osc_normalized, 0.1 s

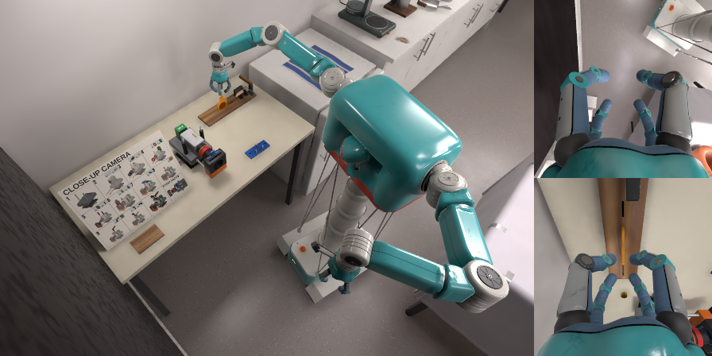R 298 -761 935, 0 1 -100, 50 86 1, 30, tips 0 -21 123, 21 0 123, 0 22 123, -22 0 123. L 441 301 1131, 0 0 -100, -29 -96 0, 53, tips 0 33 123, 33 0 123, 0 -33 123, -33 0 123. Base. Camera 800 433 2064, -32 -46 -83, -86 51 4

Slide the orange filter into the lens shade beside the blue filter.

[-0.004, 0.000, -0.004, 0.000, 0.000, 0.000, 0.53, 0.000, 0.000, 0.000, 0.000, 0.000, 0.000, 0.000, 0.000, 0.000, 0.000, 0.000, 0.000, 0.000, 0.000, 0.000, 0.000, 0.000, 0.000, 0.16, 0.000, 0.000, 0.000, 0.000, 0.000, 0.000, 0.000, 0.000, 0.000, 0.000, 0.000, 0.000, 0.000, 0.000, 0.000]
